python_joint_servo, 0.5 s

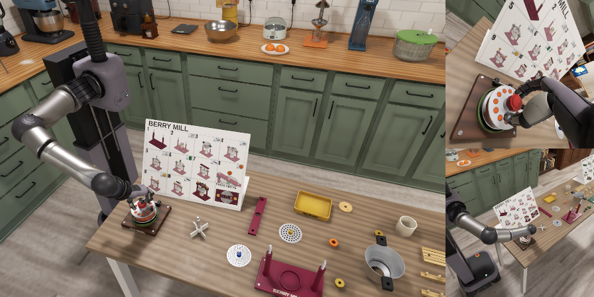R joints 122 74 33 86 142 55 96, 453 -332 95, -1 -1 -100, 36 93 -1, 40, tips 12 13 104, 20 65 105, 6 65 105, -8 34 55. Torso joints 808. Base. Camera 1037 -806 921, -36 68 -64, 89 46 -1
arm.servo_j([2.132, 1.283, 0.579, 1.507, 2.470, 0.954, 1.677])
arm.gripper.move(0.040)
arm.move_thumb(0.012, 0.013, 0.104)
arm.move_index(0.020, 0.065, 0.105)
arm.move_middle(0.006, 0.065, 0.105)
arm.move_ring(-0.008, 0.034, 0.055)
torso.move(0.808)
base.move(0.000, 0.000, 0.000)

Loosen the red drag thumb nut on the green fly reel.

arm.servo_j([2.442, 1.502, 0.379, 1.777, 1.960, 0.680, 2.474])
arm.move_thumb(0.012, 0.012, 0.104)
arm.move_index(0.020, 0.066, 0.105)
arm.move_middle(0.006, 0.066, 0.105)
